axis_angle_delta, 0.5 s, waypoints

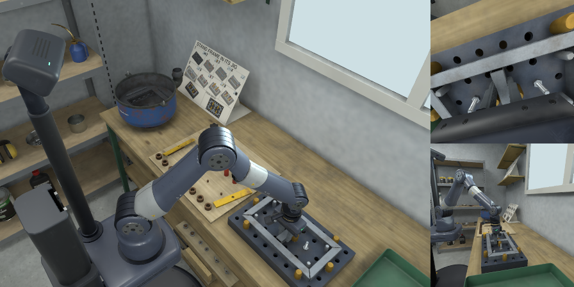R 479 -284 68, 0 0 -100, 0 100 0, 24. Base. Camera -157 -660 1169, 46 56 -68, 78 -63 1

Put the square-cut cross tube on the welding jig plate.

position: 0.0 0.0 -0.7; gripper: 3.9
base: 0.0 0.0 0.0
